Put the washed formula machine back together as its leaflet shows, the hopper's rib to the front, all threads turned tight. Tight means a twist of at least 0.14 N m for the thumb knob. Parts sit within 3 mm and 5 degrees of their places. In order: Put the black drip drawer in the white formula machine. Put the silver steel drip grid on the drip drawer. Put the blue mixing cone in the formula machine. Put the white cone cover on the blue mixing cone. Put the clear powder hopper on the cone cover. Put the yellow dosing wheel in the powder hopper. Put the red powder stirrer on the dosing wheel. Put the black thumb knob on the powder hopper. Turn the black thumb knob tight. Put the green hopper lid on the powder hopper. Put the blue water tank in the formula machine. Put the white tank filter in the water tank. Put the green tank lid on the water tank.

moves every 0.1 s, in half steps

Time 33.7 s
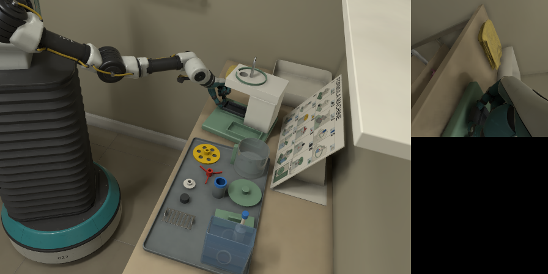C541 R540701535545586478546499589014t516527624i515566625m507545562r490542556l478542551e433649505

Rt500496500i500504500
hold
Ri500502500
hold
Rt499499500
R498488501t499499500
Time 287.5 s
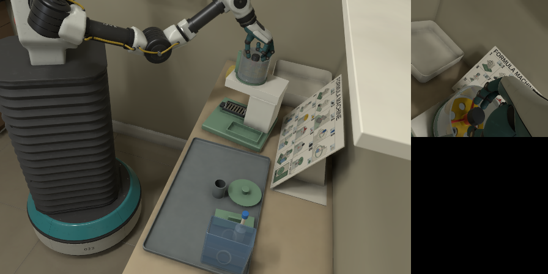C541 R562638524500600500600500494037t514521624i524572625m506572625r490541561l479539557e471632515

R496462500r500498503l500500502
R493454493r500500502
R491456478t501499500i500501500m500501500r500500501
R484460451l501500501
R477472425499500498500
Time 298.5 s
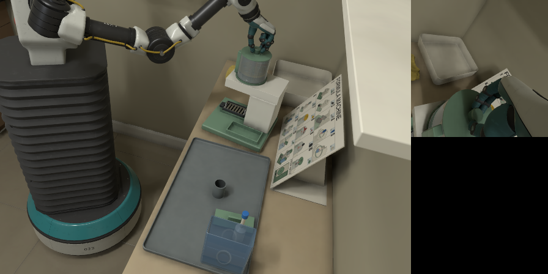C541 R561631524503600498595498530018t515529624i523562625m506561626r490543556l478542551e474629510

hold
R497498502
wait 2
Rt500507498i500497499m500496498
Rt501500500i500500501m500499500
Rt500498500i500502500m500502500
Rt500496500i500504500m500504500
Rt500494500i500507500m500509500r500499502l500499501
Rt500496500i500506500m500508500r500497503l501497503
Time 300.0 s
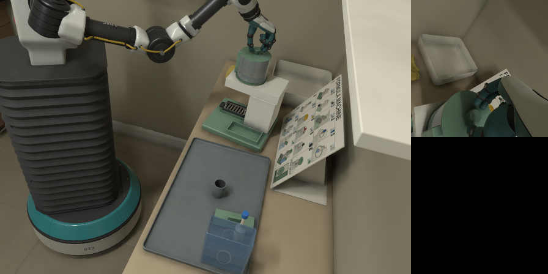C541 R561629524503600499595498530032t515523624i524570625m507570626r490540562l478540557e474628511

R492456484r500500502
R490464461t500488500i500512500m500512500r500500502
R488476432502502499500t500477500i500524500m500522500r500500502
R485488408503506501500t500467499i500529500m500529501
R484494395504508502500t500475498i500521499m500525499
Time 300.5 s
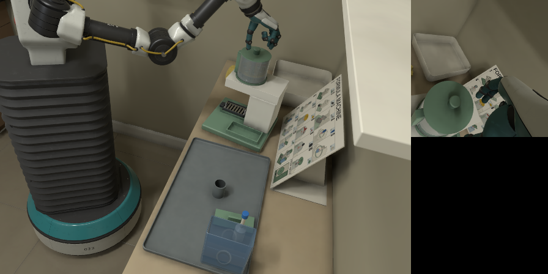C541 R559622510503600499596497528076t515502625i524593626m507591626r490540565l479539559e477627502

R482500388506510501500
R482504388507514500500i500506499
R482510388508516502500
R482514388508514502500
R482518388508514502500
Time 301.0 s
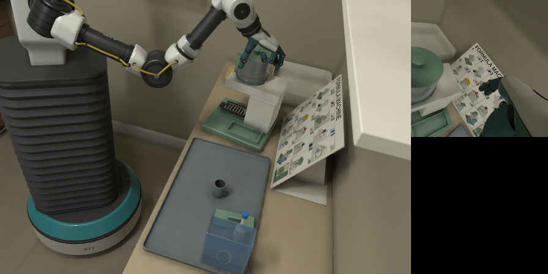C541 R556625481502600506599497516096t515488623i524606624m507606625r490540565l479539559e476634477

R481522390508516502500
R481524390508516502500
R481528390507516503500
R480530392506516501500
R481534394506516501500
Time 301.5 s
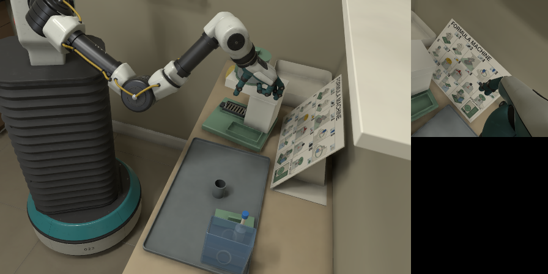C541 R551632452502599512600498502096t515488623i524606624m507606625r490540565l479539559e466637449

R479536395506516501500
R480538397504516502500
R480540397501516502500
R479540398501516502500
R479540398501516502500
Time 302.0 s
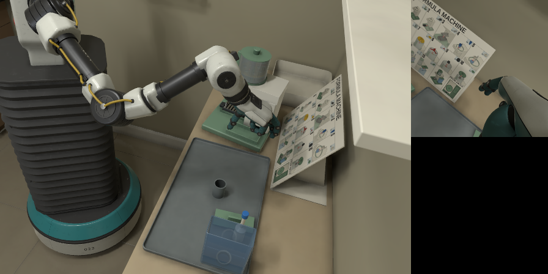C541 R547644424501599515599501487096t515488623i524606624m507606625r490540565l479539559e451634428

R479540398498516501500
R477540399498516501500
R475540400497516499500
R474538398497516499500
R473534397497516499500
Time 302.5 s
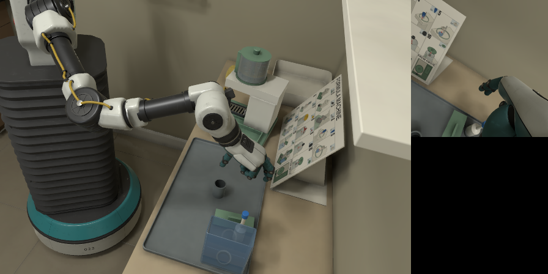C541 R541655396502599514596501473096t515488623i524606624m507606625r490540565l479539559e441628417

R474530398497514499500
R475526403494512499500
R477522413496510498500
R479518428497506499500
R483514447
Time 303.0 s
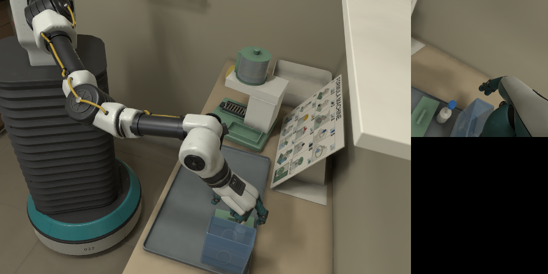C541 R536663371505599512593500464096t515488623i524606624m507606625r490540565l479539559e444625418

R487510464
R491506482
R492500495
hold
hold
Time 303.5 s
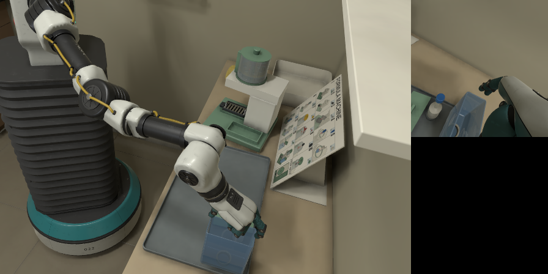C541 R535665365504599511593500464096t515488623i524606624m507606625r490540565l479539559e449623421

hold
hold
hold
R493496507
R491496508
R493494507
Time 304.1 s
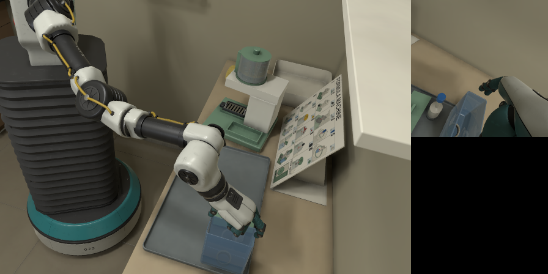C541 R534665366504599511593500464096t515488623i524606624m507606625r490540565l479539559e448623420

hold
hold
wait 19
Rt500497499i500504498m500502499r500500502
Rt499489495i499513494m499509496r499502516l500499505
Rt498483491i498518489m498516490r497523541l499506529
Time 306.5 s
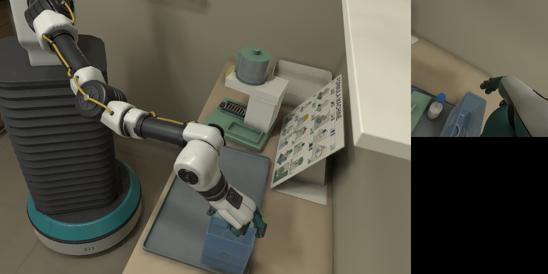C541 R534665366504599511593500464096t515481620i523614620m506612622r490540576l479538563e448623420

Rt500481488i497517488m498518488r496565544l494540545
Rt500486488m498511491r497581523l488578525
Rt500493493i499507493m499509492r500566497l490575498
Rt500497495l496544481
Rt501499498r501512493l501516485
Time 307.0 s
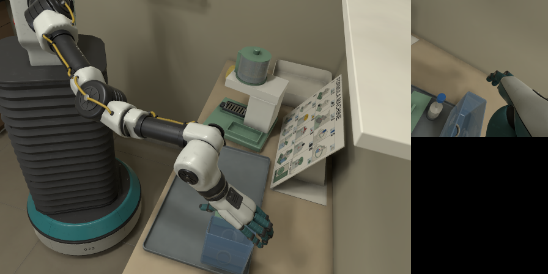C541 R534665366504599511593500464096t514464607i521629608m504630609r487628606l468620589e448623420

R493498504t501503503i500494505m500496504r500498503l503501499
R494510506500502500500t500504505i500494505r500497504
R496524505t500504504i500494505m500495504r500496504
R496536505t500505504m500496503r500497503
R496538505t500503501i500498501m500499500
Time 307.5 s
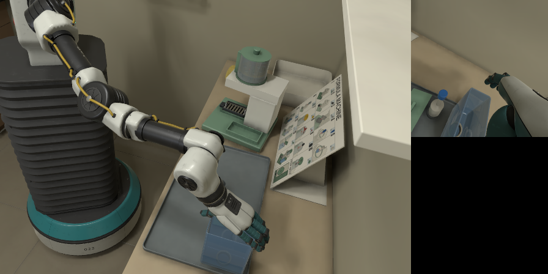C541 R535671366504599511593500463096t515470612i521622613m504624614r487625610l471619590e449625421

R494532506t500501500i500499500m500498501r500498501
R494522506t500501500i500498501m500499500
R494510506t500506503i500496502m500498501
R494500506t500511507i500493504m500496502
Rt500511506i500493503
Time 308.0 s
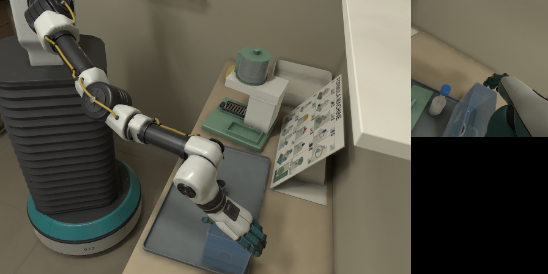C541 R535676366504599511593500463096t515477616i521616617m504620615r487623611l471619590e450626423

Rt500503502i500498501m500499500r500494504l501495505
Rt500499499m500500501r500493505l501494506
Rt499500500i500497502m500499501r500493505l501494506
Rt500503502m500497502r500496503
Rt500506503i500495503m500496502r500497502l500497502
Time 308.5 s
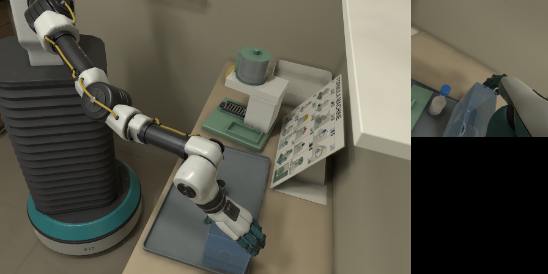C541 R535676366504599511593500463096t515479618i521614618m504618617r487616616l472611598e450626423

Rt501507503i500495503m500496502r500498501l500498501
Rt500508503i500494503m500496502l500499501
Rt500509503i500492503m500496502r500497501l499500500
Rt500511503i500491504m500496502l499500500
Rt500512503i500490504m500496502
Rt500514504i500489504m500495502r501498501l500499501
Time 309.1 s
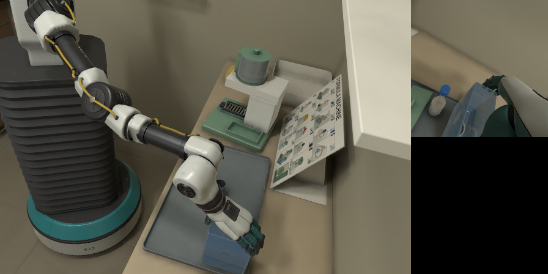C541 R535676365505599511593500463096t516483619i521614619m504615619r487615617l472607600e450626423

Rt499513504i499488505r501497501
Rm500494502l500499501
hold
R493494507
R493480507
R492460505
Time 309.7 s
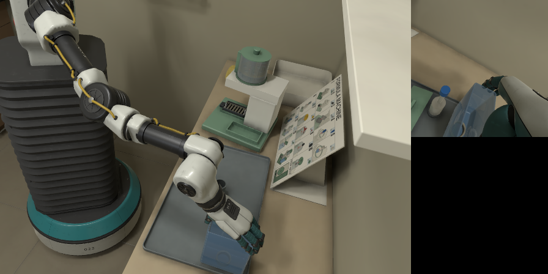C541 R535674366504599511593500463096t515482619i521613620m504614620r487614617l472606601e449626422

R494430501
R494408501499502498500
R498388504497502499500
R499386513496504500500
R505386530494506499500
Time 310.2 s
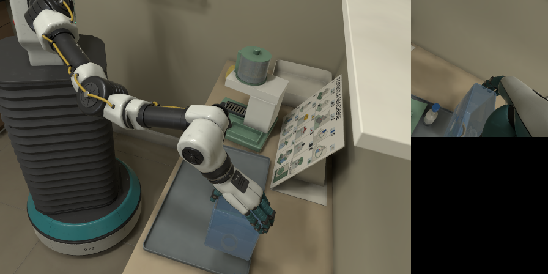C541 R536649366505600509592499461096t515482619i521613620m504614620r487614617l472606601e449620420

R509396549493506497500
R514416571494506499500
R519438592494506501500
R524464607496504505500
R524484615498502508500
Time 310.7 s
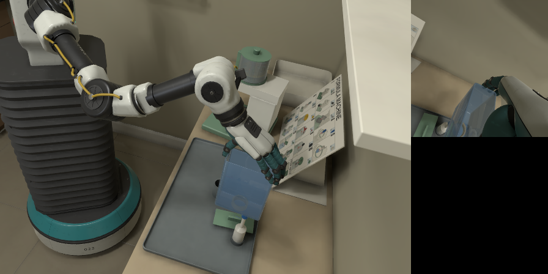C541 R541633388504600503590498456096t515482619i521613620m504614620r487614617l472606601e451623422

R524502615498502508500
R522512614498502508500t498514503i499490503m500496501r502497501
R520516612500500507500
R519520610499500506500
R519526610500502504500
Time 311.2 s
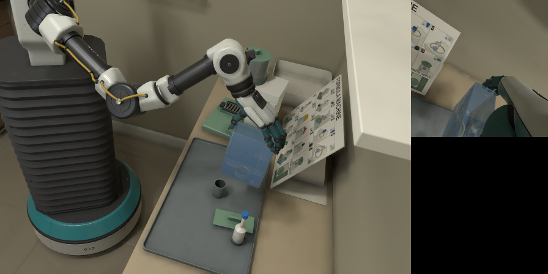C541 R547638417498600502589503455096t515483619i521614619m504615620r487615617l472606601e461633438

R518528609
R518528609506500501500
R518530609507500500500t498512503i499488504r501495502
R517530607507502500500
R516530608508502497500
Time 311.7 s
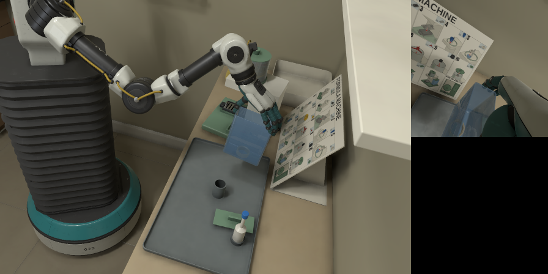C541 R553647445497600507588506454096t515483619i521614620m504615620r487614617l472606601e467643458

R515530606510502496500
R515532606511504495500
R515530606512508493500
R515528606512508493500
R512524603512508493500
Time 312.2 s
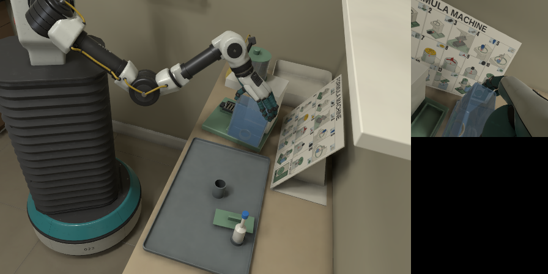C541 R558656474503598517586506449096t515482619i521614620m504615620r487614617l472606601e467650478

R511520597510508494500
R509516582
R507512564503502498500
R504514540t498512503i498489504r502495502
R499518517
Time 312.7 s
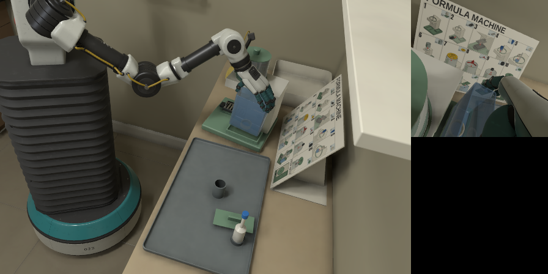C541 R560661491507598521584506447096t515482619i521614620m504615620r487614617l472606601e466651492

R498512504
R498502501
hold
R497494502i499489504r503494502
R497494502499500498500
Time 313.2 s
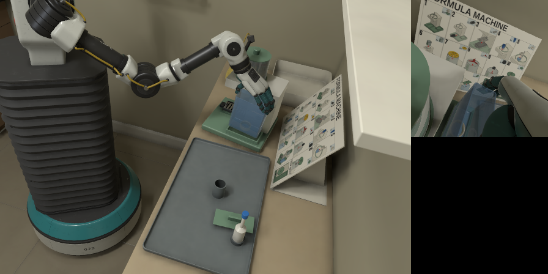C541 R560663491507598521584506447096t515482619i521614620m504615620r487614617l472606601e465652492

R497496502
R495498503
R496498500
R496500500
R497502499
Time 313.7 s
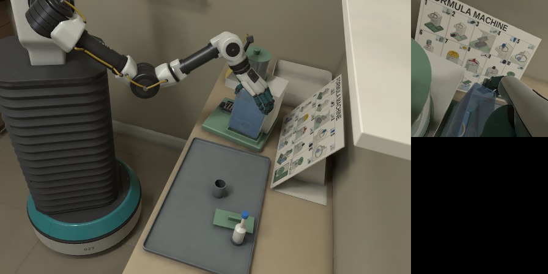C541 R560663491507598521584505447096t515482619i521614620m504614620r488614617l472606601e464653492

R497504502
R497504502
R498504501
R500500496
R500496493
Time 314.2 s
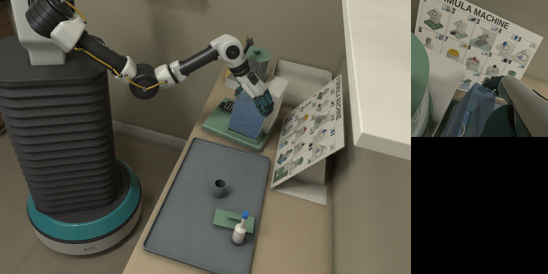C541 R560665490507598521584505447096t515482619i521614620m504614620r488614617l472606601e464653492

R500496496497500499500
R498498504494500499500
R497498511492500498500
R497498514490500499500
R498498515490500499500
